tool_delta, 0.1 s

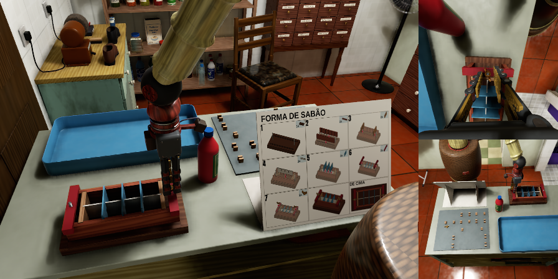R -93 561 548, -1 100 1, 31 1 -95, 28. Base. Camera 678, 1 61 79, 100 -1 0

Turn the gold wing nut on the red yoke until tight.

R500499510 B500500500
